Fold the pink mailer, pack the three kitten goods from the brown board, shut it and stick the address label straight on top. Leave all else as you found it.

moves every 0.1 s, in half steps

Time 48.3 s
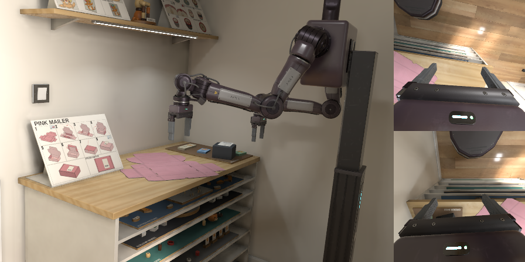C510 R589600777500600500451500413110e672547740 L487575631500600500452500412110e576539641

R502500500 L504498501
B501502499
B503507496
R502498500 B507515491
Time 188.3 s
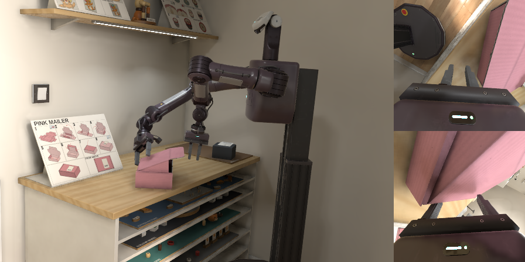C510 R443620705508564424559435452086e507533777 L503615705491600500400491497028e505507643

hold
hold
L498494498
R504498499 L485472501501498496500e503480496
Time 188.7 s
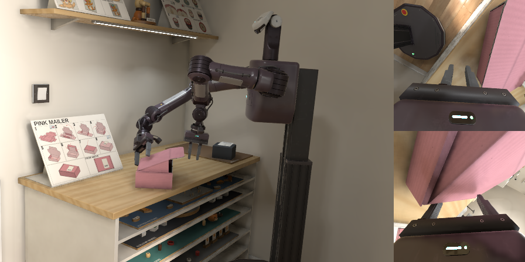C510 R443620705508564424559435452086e507534776 L503614705491600500400491497028e505506643

R507498497500498500500 L471454502501498494500
L467470501500498498500
R504498499 L470500498499500504500
L470518498498500508500
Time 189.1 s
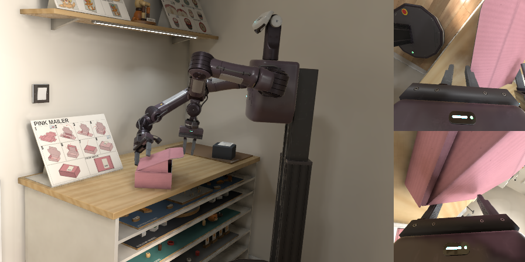C510 R442620705508564424560436452086e507534776 L495610706492600500400492496027e506503642

L464526497500500512500
L458530497501500516500
L454530497501500516500
L454530497501500516500
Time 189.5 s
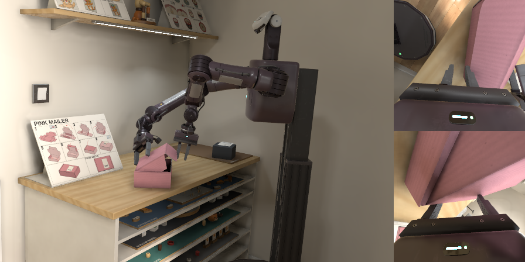C510 R442620705508564424560436452086e507533776 L487616705483599499402483496027e505506644

L456528497499500516500
L464524497499500514500
L472520498500500510500e499510514
R509504498500498500500 L480524498501500506500
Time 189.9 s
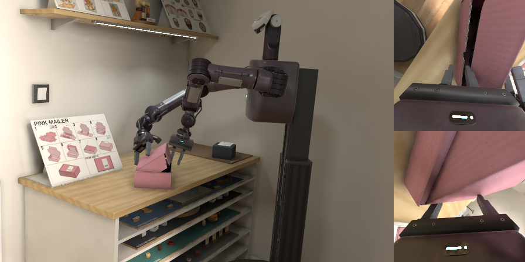C510 R442620705508564424560436452086e507533776 L481621705475597499403475496028e505509647

R509506498 L488530500
R509512498 L492536498
R509518498 L496536497
R509520498 L498526498
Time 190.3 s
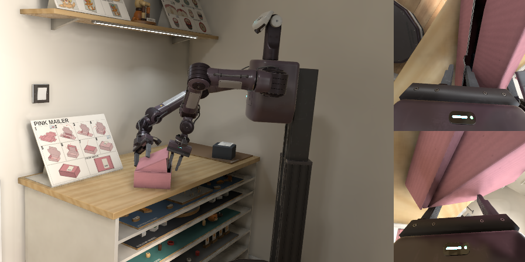C510 R442622705508564424561436453086e507535775 L479629705474597499404474496028e505514649

R509518498 L500512498
R511514498 L504490499
R511514498 L511472498
R509514498 L515458499
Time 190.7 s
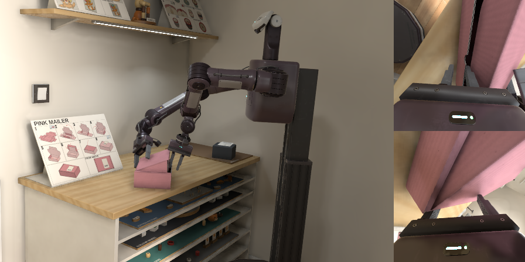C510 R442623705509563423560435453086e507537774 L480627705474597499403474496028e505514648

R509516498 L516454499e501470494
L522460500e502470498
R506514499 L531468500e501482494
R506518499 L539474500e501488496
